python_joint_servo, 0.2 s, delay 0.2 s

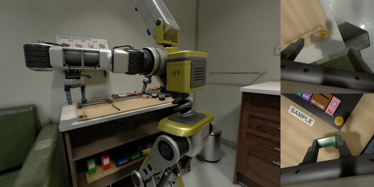R joints 79 56 -79 96 -98 72 6, 525 -250 894, 28 19 -94, 56 -83 0, 43. L joints 102 74 -100 107 -86 90 -107, 403 364 926, 0 0 -100, -65 76 0, 110. Torso joints 360. Base. Camera -375 527 1075, 76 -62 -18, -64 -77 -4
right.servo_j([1.372, 0.975, -1.379, 1.678, -1.714, 1.261, 0.104])
right.gripper.move(0.043)
left.servo_j([1.786, 1.289, -1.752, 1.865, -1.506, 1.579, -1.863])
left.gripper.move(0.110)
torso.move(0.360)
base.move(0.000, 0.000, 0.000)

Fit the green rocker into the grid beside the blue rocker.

right.servo_j([1.421, 1.201, -1.317, 1.751, -1.714, 1.363, 0.326])
right.gripper.move(0.033)
